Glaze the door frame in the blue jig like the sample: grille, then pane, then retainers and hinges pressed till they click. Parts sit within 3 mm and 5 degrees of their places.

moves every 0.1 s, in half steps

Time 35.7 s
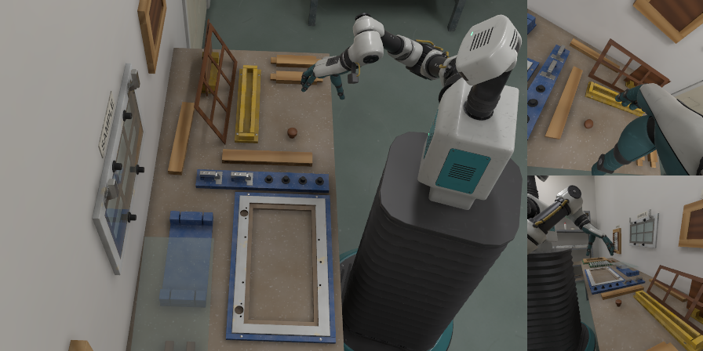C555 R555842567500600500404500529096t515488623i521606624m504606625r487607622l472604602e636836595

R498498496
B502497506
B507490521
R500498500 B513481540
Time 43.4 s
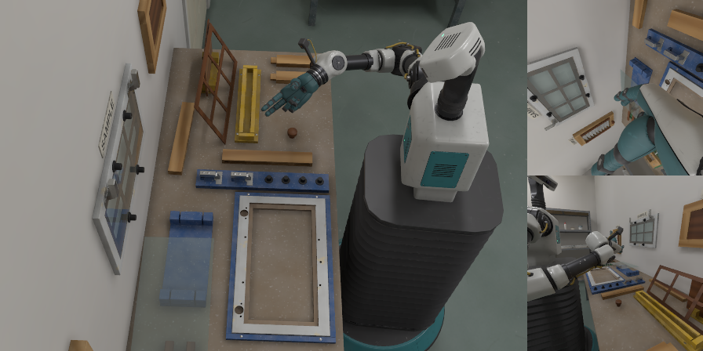C555 R520826548451454426440579490096t515488623i524605624m506606625r490540566l478539560e627852613

R442492621384550451500
R447512632388552453500
R456532638393552457500
R467552643398554460500
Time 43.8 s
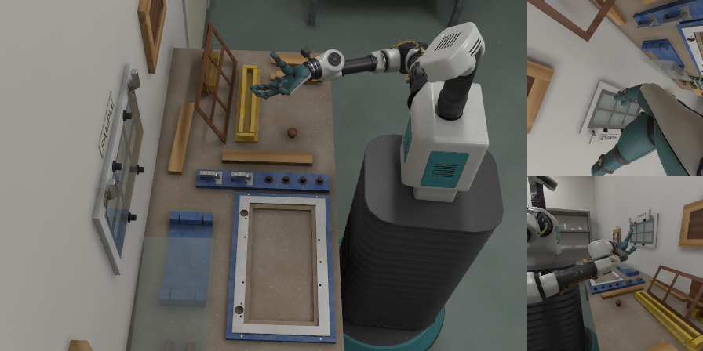C555 R509829576420442488454574450096t515488623i524605624m506606625r490540566l478539560e633851614

R479566640403554464500
R491576632411554469500
R504580620420552472500
R514582609428550476500
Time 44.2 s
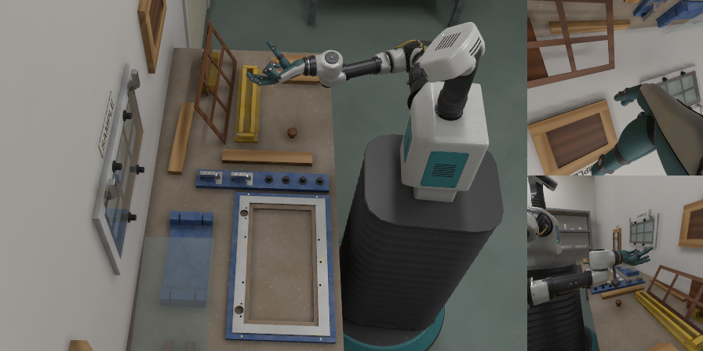C555 R508844604416469543447549431096t515488623i524605624m506606625r490540566l478539560e637849614

R521580595438546479500
R523574581445542484500
R526564567455538487500
R524554554464532490500
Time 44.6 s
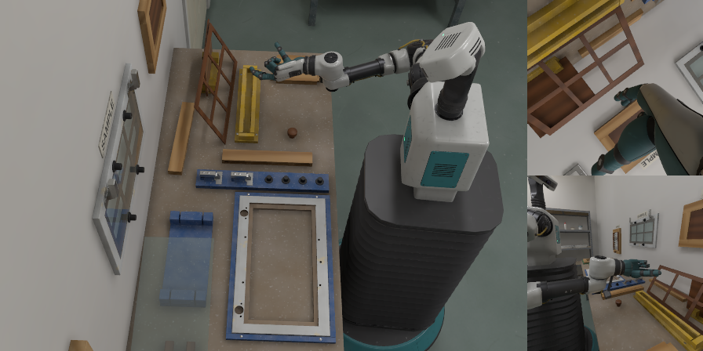C555 R513859620429497570432532433096t515488623i524605624m506606625r490540566l478539560e640848614

R521540539473526492500
R515528526481518494500
R509514513
R502504503497504499500
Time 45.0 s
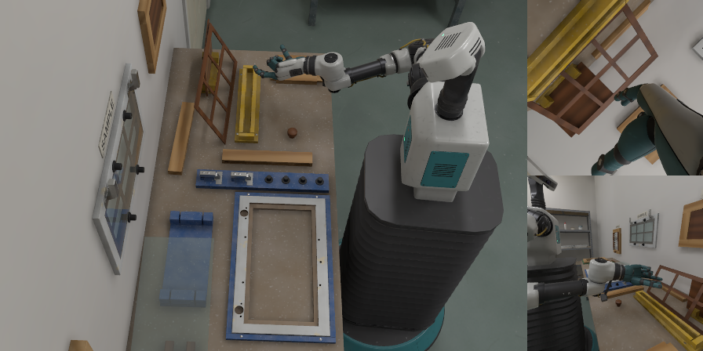C555 R517865625437507577427527437096t515488623i524605624m506606625r490540566l478539560e642848614

hold
hold
hold
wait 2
R497496495
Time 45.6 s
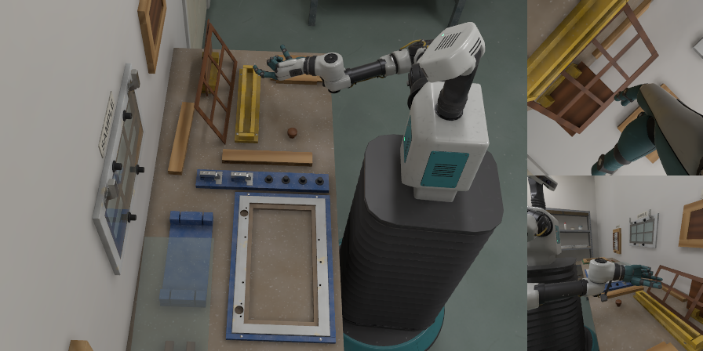C555 R517865626437507577426527438096t515488623i524605624m506606625r490540566l478539560e642848613

R496494493
hold
hold
hold
R496496498497502499500
